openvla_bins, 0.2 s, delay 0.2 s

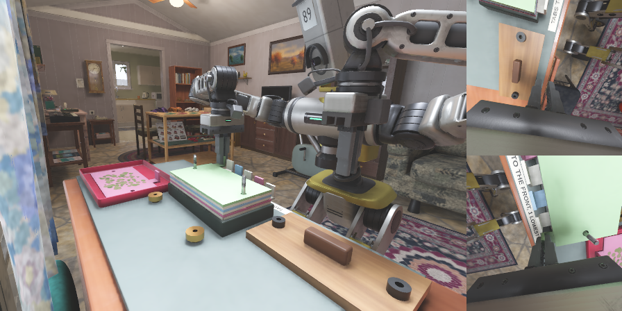R -30 9 649, -3 97 24, -79 12 -60, 4. L 193 19 403, -2 97 24, 79 -13 60, 12. Base. Camera 255, 2 -97 -24

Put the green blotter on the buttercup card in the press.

128 128 128 128 128 128 44 128 128 128 128 128 128 28 128 128 128
